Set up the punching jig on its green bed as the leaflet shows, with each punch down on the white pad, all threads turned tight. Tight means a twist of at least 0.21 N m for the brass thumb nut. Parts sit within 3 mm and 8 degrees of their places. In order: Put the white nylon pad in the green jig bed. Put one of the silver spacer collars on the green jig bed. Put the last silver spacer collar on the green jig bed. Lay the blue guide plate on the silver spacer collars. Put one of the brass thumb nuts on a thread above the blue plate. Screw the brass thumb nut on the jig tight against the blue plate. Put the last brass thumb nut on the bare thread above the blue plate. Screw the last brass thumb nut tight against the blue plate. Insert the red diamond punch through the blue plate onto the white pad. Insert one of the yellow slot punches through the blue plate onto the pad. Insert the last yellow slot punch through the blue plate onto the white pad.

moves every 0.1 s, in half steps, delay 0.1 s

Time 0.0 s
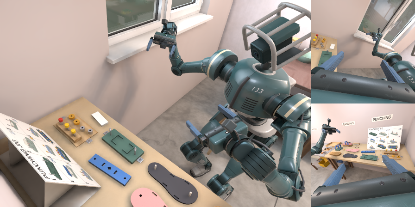C541 R508620482474525407404494526110e549676543 L543611365461518590587473542110e618653330

hold
R500496500 L500496500
R500484500e500484500 L500484500e500484500
R500468500e500468500 L500468500e500466500
R500454500e498454502 L500454500e498456500
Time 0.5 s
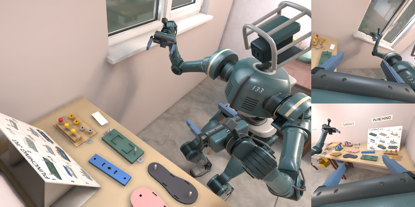C541 R508619482474525407404494526110e549674544 L543610365461518590587473542110e617651330

R500448500e496450504 L500448500e496452500
R500454500e498454502 L500454500e498456500
R500458500e500458500 L500458500e500458500
R500460500e500460500 L500460500e500460500
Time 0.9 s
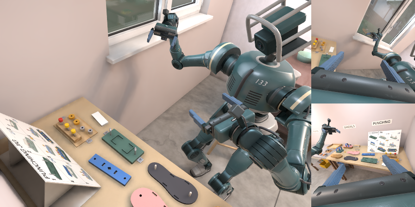C541 R508608482474525407404494526110e548664544 L543599365461518590587473542110e617641330

R500462500e500462498 L500462500e502460500
R500464500e502464498 L500462500e502462500
R500462500e502462498 L500462500e502460500
R500468500e504466496 L500468500e502466500
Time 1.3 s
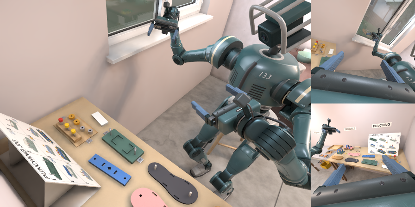C541 R508599482474525407404494526110e548656544 L543590365461518590587473542110e617633330

R500482500e504480496 L500482500e504478500
R500494500
hold
hold
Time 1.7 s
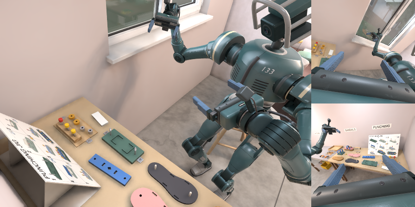C541 R508595482474525407404494526110e549651543 L543587365461518590587473542110e618628330

hold
hold
B504501502
B513502507
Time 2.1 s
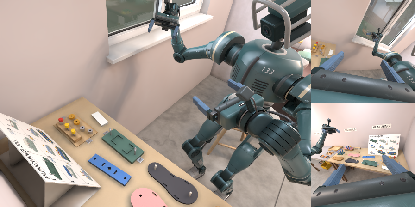C541 R508595482474525407404494526110e549651543 L543587365461518590587473542110e618628330

B526504513
B539507519
B550509525
B557510529
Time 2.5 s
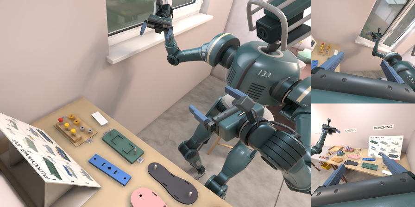C541 R498595468478525406403494521110e538651534 L538586353457518589585474546110e614628323

B561511531
B562512531
B561512531
B556510528
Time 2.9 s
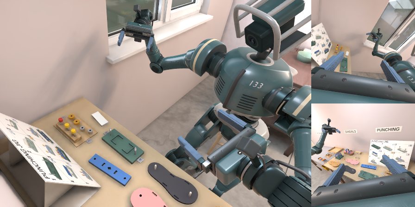C541 R477595437487525404401494512110e512651507 L527587326449518584580473554110e607628304

B548509525
B538507520
B527505514
B514502507
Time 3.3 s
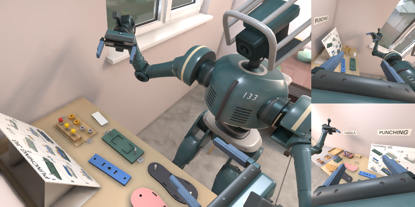C541 R464595412493526404400494505110e492651483 L521587305444518581576473559110e602628288

hold
hold
hold
hold
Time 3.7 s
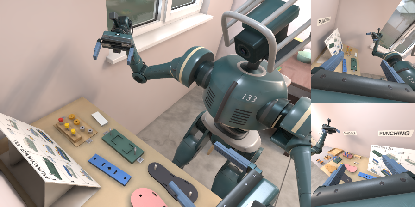C541 R463595410494525403400494505110e489651479 L521586304443518580576473560110e601628285

hold
hold
R498504500502500498500
R489524495507504491500
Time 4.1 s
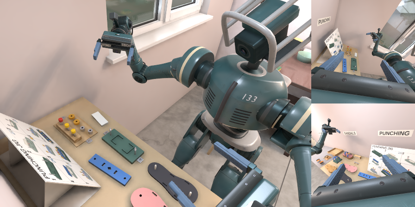C541 R462595410494525403400494505110e489651479 L521587304443518580576473560110e602628285

R479548492512510481500
R469572490519518470500
R463586490524522461500
R463586496527526459500
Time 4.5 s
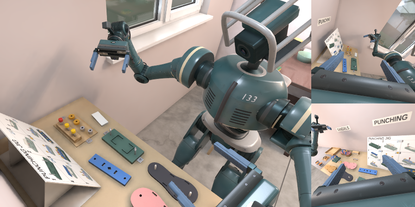C541 R457607408491537408401510514110e491652480 L521587303443518580576473560110e602628285

R468584502529530458500
R472576505527534459500
R475572509528536461500
R477566513526538463500
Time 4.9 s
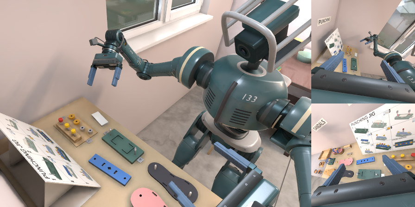C541 R451624409486558420415534540110e494650485 L521587303443518580576473560110e602628285

R480564516526542465500
R482560520526542467500
R482558522525544469460
R485556524523546473460
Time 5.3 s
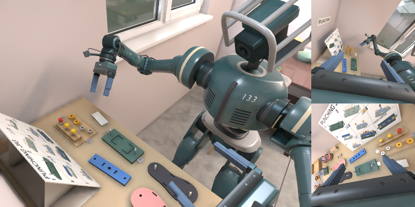C541 R447637412482575436438542566110e494645490 L521587303443518580576473560110e602628285

R487556524525548475460
R489554525526550477463
R489550525524552479500
R491550527522552483500
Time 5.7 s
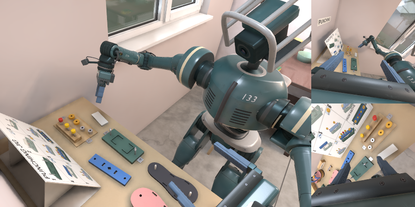C541 R444650418478589460479535591074e493640492 L521587303443518580576473560110e602628285

R491550527522554485500e490476501
R493550527523554487500
R493548527521554492500
R495548525522554495500
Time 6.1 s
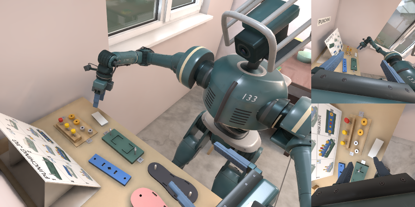C541 R442661424477596485519520596060e491634493 L521587303443518580576473560110e602628285

R495550525522556497500
R495550525522556501500e481506478
R495554523521554504500e484536468
R496572521519546504500e489532473
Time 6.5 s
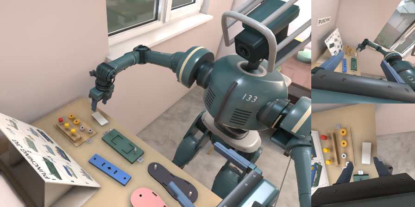C541 R441670428476597507553506585060e487629490 L521587303443518580576473560110e602628285

R494582521515534504500e496528480
R497556512508520503500e501520492
R500522504e502510496
hold
